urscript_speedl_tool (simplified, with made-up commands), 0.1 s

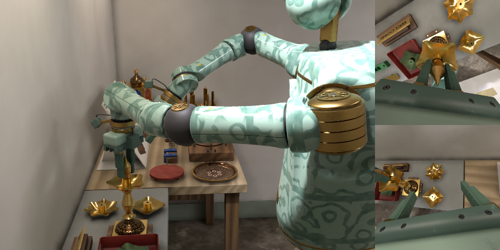R -142 472 1356, -61 77 -19, -30 0 95, 100. L -183 514 1162, 0 100 0, 58 1 81, 29. Base. Camera 714, -1 31 95, 100 2 0

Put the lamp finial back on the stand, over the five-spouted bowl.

right: speedl(in_tool([0.000, 0.000, 0.000, 0.00, 0.00, 0.00]), a=5)
right: rq_move(23)
left: speedl(in_tool([-0.005, -0.003, 0.005, 0.00, 0.00, 0.00]), a=5)
left: rq_move(255)
set_base([0.000, 0.000, 0.00])
